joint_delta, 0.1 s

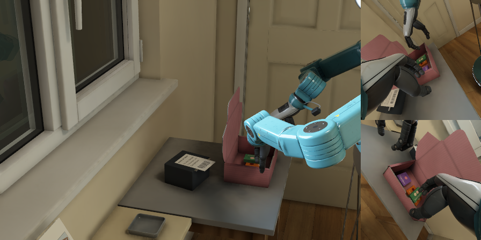R joints 62 25 -81 127 23 -102 71, 398 -57 122, -3 -15 -99, 97 24 -6, 54, tips 15 13 124, 21 82 125, 4 83 125. L joints 75 55 -87 110 94 -41 -32, 431 134 117, -2 -10 -99, -22 97 -9, 38, tips 16 -19 124, 21 -71 125, 4 -73 125. Torso joints 268. Base. Camera 255 1615 890, 26 -88 -39, -96 -28 0

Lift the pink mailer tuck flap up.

R590483496460616529328480t500510500i500488500m500488500 L457449546400648482288494t500498500i500503500m500505500 T499 B500500500
